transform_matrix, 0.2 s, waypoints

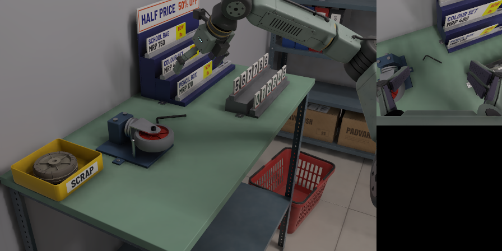R 639 -420 181, 40 -42 -81, -71 -70 0, 120. Base. Camera 563 602 559, 8 -87 -48, -100 -9 0
matrix: 0.571 -0.714 0.405 0.639 -0.580 -0.700 -0.418 -0.420 0.581 0.004 -0.814 0.181; gripper: 0.120
base: 0.000 0.000 0.000

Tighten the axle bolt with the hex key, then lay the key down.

done
